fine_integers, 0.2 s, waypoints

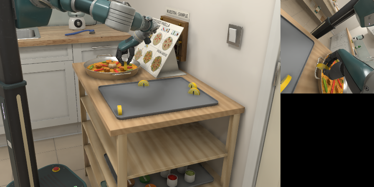R 383 -260 110, 14 25 -96, -81 59 3, 9, tips 15 34 124, 24 58 125, 6 59 125, -10 42 58, -22 41 53. Base. Camera -541 -1327 519, 64 66 -38, 72 -69 1
38335,-26001,11007,-13040,25771,2365,946,1504,3417,12438,2370,5830,12546,584,5895,12536,-1004,4190,5758,-2156,4107,5250,0,0,0

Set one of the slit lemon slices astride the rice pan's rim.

37985,-23309,9826,-14916,24575,2557,0,1593,4209,12205,2307,5437,12471,634,5583,12436,-1047,4138,5810,-2081,4021,5313,-3,0,0
